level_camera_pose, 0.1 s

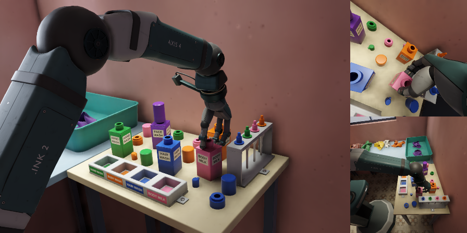R 66 379 781, -30 93 -21, 67 36 65, 39, tips 15 17 125, 24 71 126, 6 72 126. Base. Camera 1269, -3 35 93, 100 7 0
R516595445470593479567536565039t500500500i500500500m500500500 B500500500

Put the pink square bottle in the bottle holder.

R516595445470593479567536565021t501516497i499494499m500494498
